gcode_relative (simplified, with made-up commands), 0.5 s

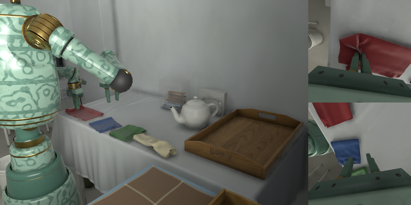R 393 -132 121, -1 1 -100, 100 -9 -1, 40. L 349 175 27, 0 0 -100, 4 -100 0, 8. Base. Camera -334 -1142 495, 68 66 -31, 69 -72 -5

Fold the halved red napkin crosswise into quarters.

T2 G91 G1 X-0.4 Y7.8 Z12.3 A0.0 B0.1 C0.0 S31.4
